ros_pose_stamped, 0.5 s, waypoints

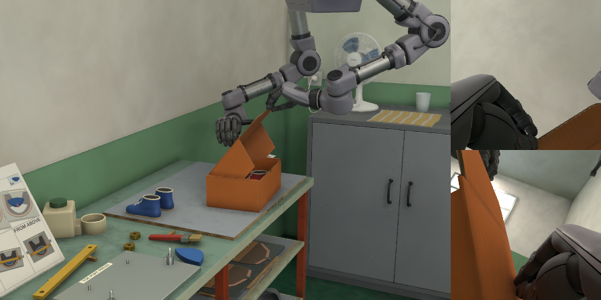R 278 -22 194, 17 75 -64, 38 55 75, 0, tips 14 44 123, 21 53 126, 5 52 126, -11 51 122, -29 52 110. L 167 56 325, 57 -53 -63, -51 36 -78, 0, tips 15 -40 125, 21 -53 126, 5 -52 126, -11 -52 122, -29 -53 110. Base. Camera 720 1814 686, -21 -94 -26, -97 22 -1
right_pose: {position: {x: 0.2784, y: -0.0218, z: 0.1936}, orientation: {x: -0.213, y: -0.879, z: -0.426, w: 0.005}}
right_gripper: {position: 0.0000}
right_thumb: {thumb_x: 0.0141, thumb_y: 0.0440, thumb_z: 0.1233}
right_index: {index_x: 0.0209, index_y: 0.0528, index_z: 0.1263}
right_middle: {middle_x: 0.0050, middle_y: 0.0516, middle_z: 0.1256}
right_ring: {ring_x: -0.0111, ring_y: 0.0506, ring_z: 0.1219}
right_little: {little_x: -0.0292, little_y: 0.0525, little_z: 0.1097}
left_pose: {position: {x: 0.1671, y: 0.0565, z: 0.3247}, orientation: {x: -0.396, y: 0.810, z: -0.402, w: 0.157}}
left_gripper: {position: 0.0000}
left_thumb: {thumb_x: 0.0152, thumb_y: -0.0402, thumb_z: 0.1245}
left_index: {index_x: 0.0209, index_y: -0.0530, index_z: 0.1257}
left_middle: {middle_x: 0.0050, middle_y: -0.0517, middle_z: 0.1256}
left_ring: {ring_x: -0.0112, ring_y: -0.0522, ring_z: 0.1220}
left_little: {little_x: -0.0294, little_y: -0.0533, little_z: 0.1096}
base: {forward: 0.0000, left: 0.0000, turn_left: 0.000}

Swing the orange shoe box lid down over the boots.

right_pose: {position: {x: 0.2800, y: -0.0224, z: 0.1911}, orientation: {x: -0.213, y: -0.879, z: -0.427, w: 0.005}}
right_thumb: {thumb_x: 0.0141, thumb_y: 0.0459, thumb_z: 0.1223}
right_index: {index_x: 0.0209, index_y: 0.0492, index_z: 0.1252}
right_middle: {middle_x: 0.0050, middle_y: 0.0498, middle_z: 0.1248}
right_ring: {ring_x: -0.0107, ring_y: 0.0515, ring_z: 0.1219}
right_little: {little_x: -0.0294, little_y: 0.0529, little_z: 0.1097}
left_pose: {position: {x: 0.1756, y: 0.0516, z: 0.3094}, orientation: {x: -0.395, y: 0.810, z: -0.404, w: 0.159}}
left_gripper: {position: 0.0002}
left_thumb: {thumb_x: 0.0158, thumb_y: -0.0483, thumb_z: 0.1218}
left_index: {index_x: 0.0203, index_y: -0.0475, index_z: 0.1238}
left_middle: {middle_x: 0.0050, middle_y: -0.0489, middle_z: 0.1247}
left_ring: {ring_x: -0.0114, ring_y: -0.0505, ring_z: 0.1211}
left_little: {little_x: -0.0294, little_y: -0.0528, little_z: 0.1095}
base: {forward: 0.0000, left: 0.0002, turn_left: 0.000}
